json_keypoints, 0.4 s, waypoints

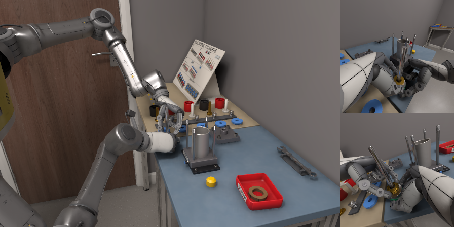R 618 50 16, 31 75 -59, 92 -39 0, 27, tips 14 20 134, 16 77 135, 7 48 68, -11 47 60. L 620 54 47, -34 -51 -79, -83 55 0, 17, tips 15 -26 134, 18 -71 135, 7 -48 68, -11 -47 60. Base. Camera 444 -740 500, 21 89 -42, 97 -24 -2
{"right": {"points": [580.4, -39.4, 86.1, 596.2, 59.3, 15.7, 639.4, 41.3, 15.7], "thumb": [13.6, 19.9, 133.7], "index": [16.1, 77.5, 135.2], "middle": [7.2, 48.4, 67.5], "ring": [-10.6, 46.8, 60.3]}, "left": {"points": [660.6, 115.4, 141.1, 604.6, 63.8, 46.5, 635.6, 43.3, 46.7], "thumb": [14.6, -26.2, 134.2], "index": [17.6, -70.6, 135.0], "middle": [7.4, -48.5, 68.0], "ring": [-10.6, -46.7, 60.5]}, "base": [0.0, 0.0, 0.000]}

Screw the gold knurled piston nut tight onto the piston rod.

{"right": {"points": [580.0, -39.8, 86.4, 603.1, 56.0, 16.0, 632.5, 43.8, 16.2], "thumb": [15.6, 46.0, 127.7], "index": [19.9, 51.7, 127.7], "middle": [7.2, 48.4, 67.4], "ring": [-10.6, 46.9, 60.3]}, "left": {"points": [665.8, 113.3, 140.2, 611.6, 61.8, 45.7, 629.3, 47.9, 45.8], "thumb": [17.6, -49.3, 128.2], "index": [20.1, -50.1, 128.3], "middle": [7.4, -48.3, 67.4], "ring": [-10.6, -46.3, 60.4]}}
